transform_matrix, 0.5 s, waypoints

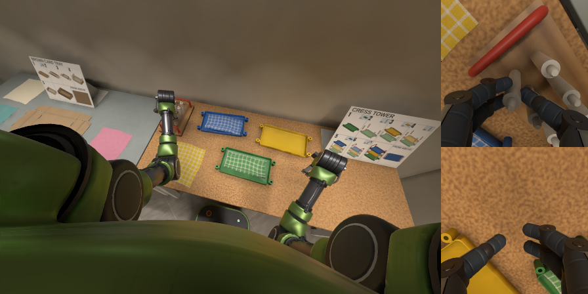R 438 -371 123, 1 0 -100, -82 57 0, 20, tips 0 -19 145, 12 18 146, -12 18 146. L 611 439 101, 0 0 -100, 72 70 0, 8, tips 0 14 144, 12 -11 146, -12 -13 146. Base. Camera 96 15 846, 45 10 -89, 22 -97 0
right matrix: -0.573 -0.819 0.005 0.438 -0.819 0.573 0.003 -0.371 -0.005 -0.003 -1.000 0.123; gripper: 0.020; thumb: 0.000 -0.019 0.145; index: 0.012 0.018 0.146; middle: -0.012 0.018 0.146
left matrix: -0.696 0.718 -0.004 0.611 0.718 0.696 0.002 0.439 0.004 -0.002 -1.000 0.101; gripper: 0.008; thumb: 0.000 0.014 0.144; index: 0.012 -0.011 0.146; middle: -0.012 -0.013 0.146
base: 0.000 0.000 0.000

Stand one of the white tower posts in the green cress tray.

left matrix: -0.679 0.734 -0.003 0.612 0.734 0.679 0.003 0.424 0.004 0.000 -1.000 0.157; gripper: 0.000; thumb: 0.000 -0.007 0.134; index: 0.012 0.007 0.139; middle: -0.012 0.005 0.138
